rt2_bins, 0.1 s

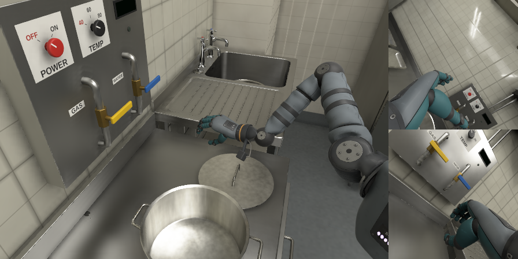R 234 -608 186, 30 -60 -74, 48 -58 66, 42, tips 15 18 124, 21 76 126, 4 75 125, -13 76 122, -27 78 109. L 304 56 586, 13 -98 17, -99 -14 -3, 96, tips 15 12 123, 21 -106 124, 4 -106 125, -13 -107 122, -28 -104 102. Camera 603 98 794, -34 -74 -59, -91 42 0

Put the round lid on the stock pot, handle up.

0 117 140 119 137 135 129 144 128 128 128 128 128 128 128 128 128 128 128 128 128 128 128 128 128 128 128 128 128 0 128 128 128 128 128 128 128 128 128 128 128 128 128 128 128
